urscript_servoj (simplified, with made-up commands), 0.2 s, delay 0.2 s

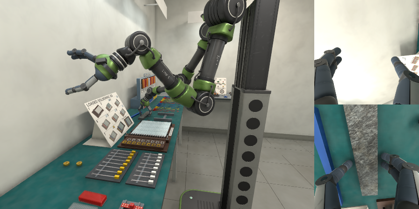R joints 28 25 49 22 -39 145, 609 -467 17, 0 0 -100, -99 10 0, 67, tips 0 -43 145, 12 42 146, -12 42 147. L joints 35 9 127 0 -86 -43, 585 494 458, 98 14 -13, -19 51 -84, 119, tips 0 69 145, 12 -67 146, -12 -67 147. Torso joints 749. Base. Camera 203 974 481, 19 -95 -24, -98 -20 0
right: servoj([0.4822, 0.4426, 0.8626, 0.3909, -0.6802, 2.5333])
right: rq_move(119)
right: set_thumb([0.000, -0.043, 0.145])
right: set_index([0.012, 0.042, 0.146])
right: set_middle([-0.012, 0.042, 0.147])
left: servoj([0.6085, 0.1601, 2.2200, 0.0063, -1.5069, -0.7563])
left: rq_move(15)
left: set_thumb([0.000, 0.069, 0.145])
left: set_index([0.012, -0.067, 0.146])
left: set_middle([-0.012, -0.067, 0.147])
set_torso([0.749])
set_base([0.000, 0.000, 0.0000])

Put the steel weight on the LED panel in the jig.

right: rq_move(193)
right: set_thumb([0.000, -0.023, 0.143])
right: set_index([0.012, 0.026, 0.145])
right: set_middle([-0.012, 0.025, 0.145])
set_base([0.000, 0.000, 0.0001])
